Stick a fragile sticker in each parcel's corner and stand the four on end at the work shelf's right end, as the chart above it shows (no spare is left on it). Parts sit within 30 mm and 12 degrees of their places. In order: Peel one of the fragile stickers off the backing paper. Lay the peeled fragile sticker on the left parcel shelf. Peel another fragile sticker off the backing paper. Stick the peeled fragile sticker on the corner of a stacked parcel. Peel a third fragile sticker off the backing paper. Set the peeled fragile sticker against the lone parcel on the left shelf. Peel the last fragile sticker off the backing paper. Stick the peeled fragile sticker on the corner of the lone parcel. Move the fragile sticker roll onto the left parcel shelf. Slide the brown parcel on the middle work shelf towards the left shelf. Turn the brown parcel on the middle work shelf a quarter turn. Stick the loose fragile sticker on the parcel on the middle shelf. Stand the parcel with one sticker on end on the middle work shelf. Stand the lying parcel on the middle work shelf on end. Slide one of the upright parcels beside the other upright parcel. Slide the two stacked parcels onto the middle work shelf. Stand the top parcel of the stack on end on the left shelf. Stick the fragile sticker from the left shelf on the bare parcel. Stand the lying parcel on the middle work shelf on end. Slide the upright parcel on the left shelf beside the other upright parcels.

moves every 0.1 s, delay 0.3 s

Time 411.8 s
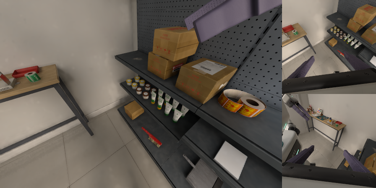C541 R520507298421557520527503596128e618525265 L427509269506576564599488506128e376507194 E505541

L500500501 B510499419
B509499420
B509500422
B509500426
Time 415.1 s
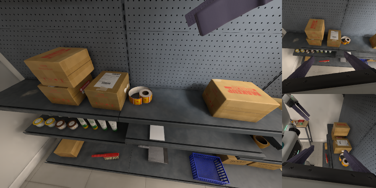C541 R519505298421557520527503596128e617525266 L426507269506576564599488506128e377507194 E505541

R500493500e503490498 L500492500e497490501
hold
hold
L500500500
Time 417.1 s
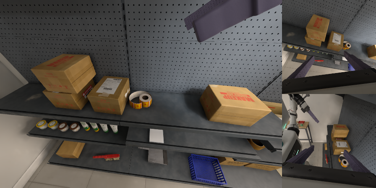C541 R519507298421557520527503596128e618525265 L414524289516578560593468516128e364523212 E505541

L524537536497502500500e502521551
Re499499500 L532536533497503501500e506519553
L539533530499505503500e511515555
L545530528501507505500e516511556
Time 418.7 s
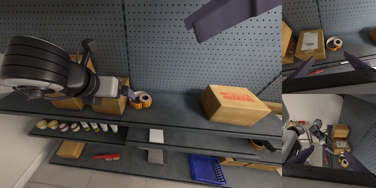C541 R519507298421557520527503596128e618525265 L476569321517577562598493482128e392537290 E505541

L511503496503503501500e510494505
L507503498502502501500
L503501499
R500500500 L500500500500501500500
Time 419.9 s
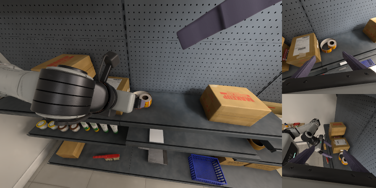C541 R518512302423558527540510591112e619526264 L486572319519572567596500472105e402534296 E505541

R495521514492517501464 L500500500500500500460
R495521514492517501500 L500500500500500500460
R495520514491517501500 L500500500500500500474
R495520514491516501500
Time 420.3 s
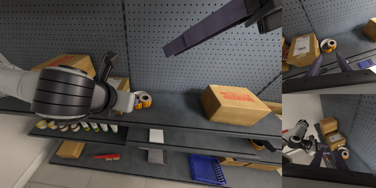C541 R515521308431562538561523576033e619525264 L486572319519572567596500472050e402534296 E505541

R495521514491516501500
R496521514491517501500
R496521513492517501500
R495521513492517501500
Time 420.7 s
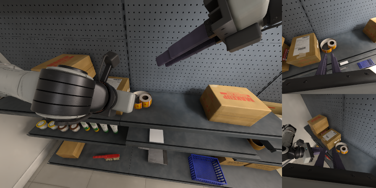C541 R513530314440566545577532554026e617523266 L486572319519572567596500472016e402534296 E505541

R495521513491517501500
R496521513491517501500
R496521513492517501500
R495520512492517501500
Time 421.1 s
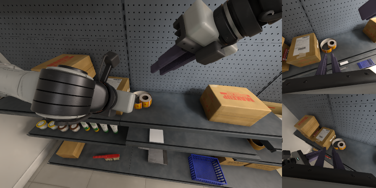C541 R511540320452572550588539528026e612521271 L486572319519572567596500472016e402534296 E505541

R495520512491517501500e482494512
R496521512491517501500
R496521512492517501500
R495521512492516501500
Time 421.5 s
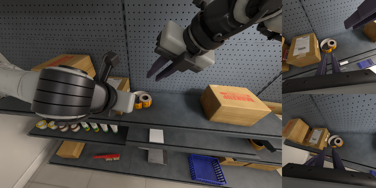C541 R509549326464578551591542499026e604519277 L486572319519572567596500472016e402534296 E505541

R495521512492516501500
R495521511491517501500
R495521511491517501500
R495521511492516501500
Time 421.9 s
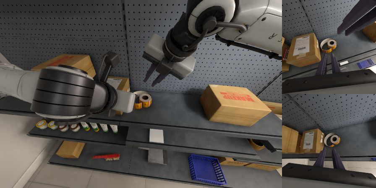C541 R507558331476584548586542471026e596518282 L486572319519572567596500472016e402534296 E505541

R495521511492516501500
R495520511492517501500
R495521510491517501500
R494521510491517501500
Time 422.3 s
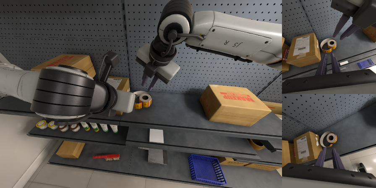C541 R505568336486590541574537444026e587520287 L486572319519572567596500472016e402534296 E505541

R494520510492516501500
R494520510492516501500
R494521509492517501500
R494523508492517501500
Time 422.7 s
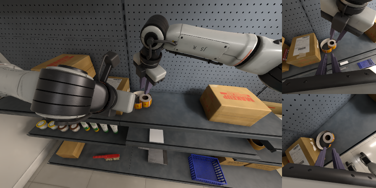C541 R502577341494595531556529422026e576523291 L486572319519572567596500472016e402534296 E505541

R494524506492516501500
R494524503492516501500
R493525501492517501500
R493526501492517501500
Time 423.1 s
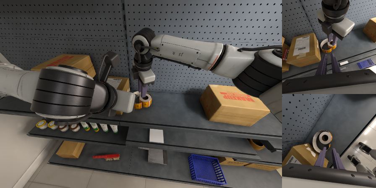C541 R500587345499598519534518408026e566527294 L486572319519572567596500472016e402534296 E505541

R493526501492516501500
R493524500493514501500
R496514499496509501500
R499504500
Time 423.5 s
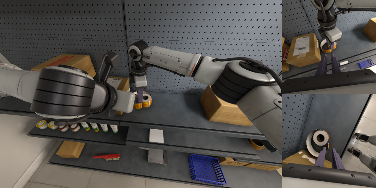C541 R497598345501600506509505401026e556533295 L486572319519572567596500472016e402534296 E505541

hold
hold
R501504501500495500500 L501502501
R503509502500491500500 L502504502501499500500
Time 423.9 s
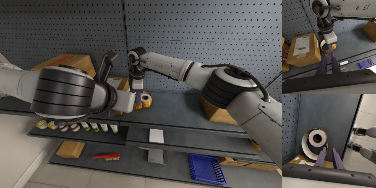C541 R495603345500600500498500400026e551537295 L486572319519572567596500472016e402534296 E505541

R503515502500494500500 L503505502502498500500
R501518501500498500500 L503506502
R500518500 L503506502501499499500
R499516500500500500474 L503505502501499499500
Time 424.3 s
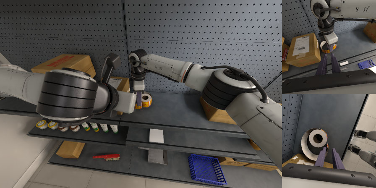C541 R496606346500600500506500400026e552538295 L487573319519571568596500473016e403534296 E505541

R499509500 L503505501501499500500
R500503500 L503505502502499500500
L502505502502499500500
L502505502501499500500
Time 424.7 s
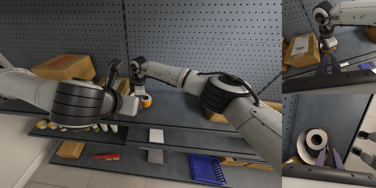C541 R496613346500600500506500400026e551542295 L488575320518570569597500475016e405536298 E505541

L503505502501499499500
L503506502501498499500
L503506502502498500500
R500500500500499500500 L503506502502499500500
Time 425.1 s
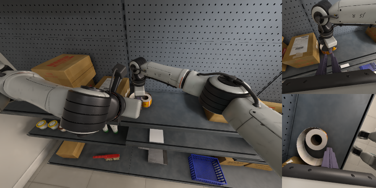C541 R496613346500600500506500400000e551543295 L489577321517568571597500476016e407537299 E505541

R500499500500495500500 L504506503502499500500e505501503
R499497500500490500500 L504507503502498500500e506496502
R498498501500486500500e498499500 L504507502e508494503
R498499501500483500500 L503506502501499499500e505496501
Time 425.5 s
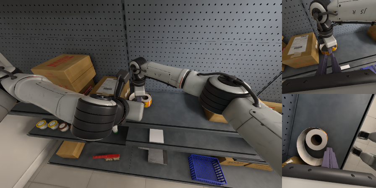C541 R496613346500600500508500400000e551543295 L490580322516566573598501479016e410539300 E505541

R498499501501483500500 L503506503502498499500e507497502
R498502500500483500500 L503508502e509503502
R499500502500483500500 L504506503502499500500e506503503
R498499501500483500500 L503506503502498499500e508498502
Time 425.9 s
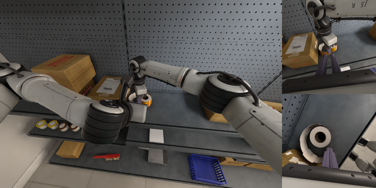C541 R495612346500600500530500405000e550541295 L492583323514564575598500481016e412537301 E505541

R498501500500483500500 L503508502e509495501
R498500501500484500500 L504507502501499500500e508494502
R498498502500484500500 L503504502502499500500e509494502
R498500500500483500500 L502505501e508495501
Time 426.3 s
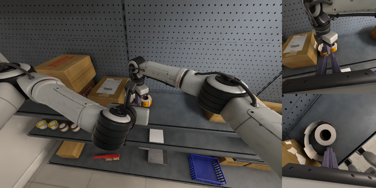C541 R495612347500600500554500416000e549541295 L494586324513562577599500484016e416537302 E505541

R499501501500483500500 L502505502501499500500e507495501
R499501501500483500500 L503504502501499499500e506494501
R498500501500483500500 L503504501e505494501
R498499501500483500500 L502504501501499500500e508494501
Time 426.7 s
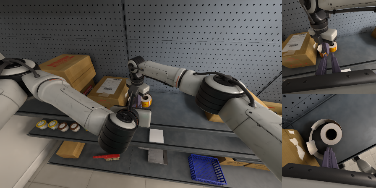C541 R494613347500600500573500432000e548542295 L495589325511561579599501485016e419535303 E505541

R498500501500484500500 L501504502e509494500
R498500501500484500500 L502504502501499500500e506495501
R498500501500483500500 L502504502e507498500
R498500501500483500500 L502505501501499500500
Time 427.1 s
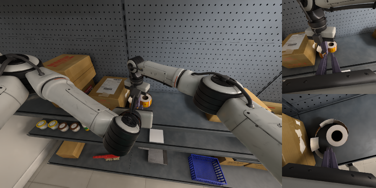C541 R493612347500600500588500453000e547542295 L496591326511559580599500487016e423532303 E505541

R498500501500483500500 L502504501501499500500
R499500501500484500500 L502504501501499500500e508497501
R499500500500491500500 Le506495500
hold
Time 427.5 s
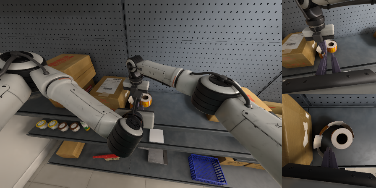C541 R492612348500600500597500477000e545542294 L497592327510558581599500488016e425531304 E505541

R500500500 L500500500
hold
hold
L498515502
